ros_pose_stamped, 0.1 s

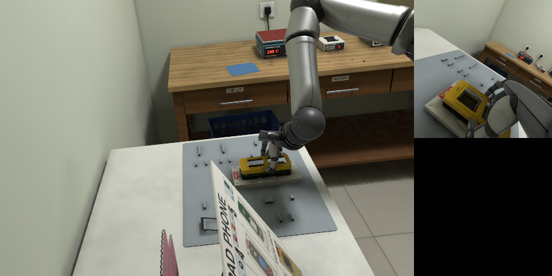R 410 -273 861, 36 -7 -93, -17 -98 0, 34, tips 13 8 94, 13 70 93, 6 38 53, -9 36 47. Base. Camera 696 491 1418, -16 -85 -50, -97 24 -9
pose: {position: {x: 0.4103, y: -0.2728, z: 0.8613}, orientation: {x: 0.978, y: -0.086, z: 0.188, w: 0.019}}
gripper: {position: 0.0337}
thumb: {thumb_x: 0.0129, thumb_y: 0.0076, thumb_z: 0.0943}
index: {index_x: 0.0127, index_y: 0.0698, index_z: 0.0933}
middle: {middle_x: 0.0058, middle_y: 0.0380, middle_z: 0.0529}
ring: {ring_x: -0.0090, ring_y: 0.0357, ring_z: 0.0469}
base: {forward: 0.0000, left: 0.0000, turn_left: 0.000}

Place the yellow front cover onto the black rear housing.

pose: {position: {x: 0.4107, y: -0.2736, z: 0.8525}, orientation: {x: 0.978, y: -0.085, z: 0.190, w: 0.019}}
gripper: {position: 0.0184}
thumb: {thumb_x: 0.0135, thumb_y: 0.0130, thumb_z: 0.0936}
index: {index_x: 0.0133, index_y: 0.0641, index_z: 0.0925}
ring: {ring_x: -0.0091, ring_y: 0.0357, ring_z: 0.0468}
base: {forward: -0.0001, left: 0.0001, turn_left: 0.000}
